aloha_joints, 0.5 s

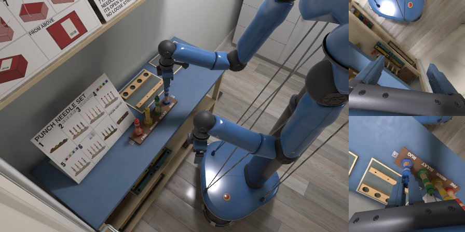R joints -1 9 99 0 -108 -9, 488 -206 169, 0 0 -100, -18 98 0, 13. L joints -11 -10 123 0 -113 11, 354 161 183, 0 0 -100, 0 100 0, 94. Torso joints 836. Base. Camera 472 628 1143, -2 -55 -84, -100 -1 3
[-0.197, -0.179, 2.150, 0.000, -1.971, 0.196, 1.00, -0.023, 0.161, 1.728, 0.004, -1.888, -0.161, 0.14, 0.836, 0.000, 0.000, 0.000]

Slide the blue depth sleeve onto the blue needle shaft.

[-0.197, -0.180, 2.150, 0.000, -1.971, 0.197, 1.00, -0.024, 0.149, 1.675, 0.003, -1.820, -0.160, 0.31, 0.836, 0.000, 0.000, 0.000]
